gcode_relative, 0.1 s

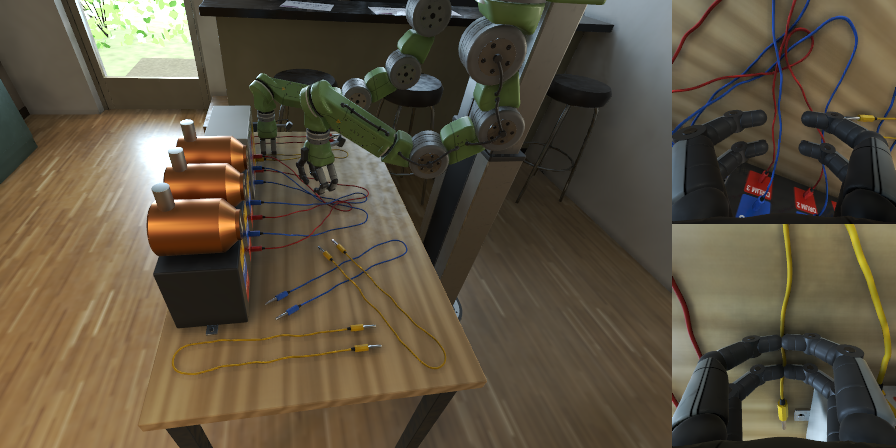R 574 -237 -2, 0 0 -100, -5 100 0, 0, tips 18 -8 131, 18 5 131, -18 6 131, -18 -7 131. L 428 116 101, 0 0 -100, -49 87 1, 34, tips 18 25 131, 18 -25 131, -18 -25 130, -18 25 131. Base. Camera 515 921 672, -14 -74 -66, -99 13 6

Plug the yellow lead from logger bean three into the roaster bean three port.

T2 G91 G1 X0.0 Y0.0 Z0.0 A0.0 B0.0 C0.0 S33.2
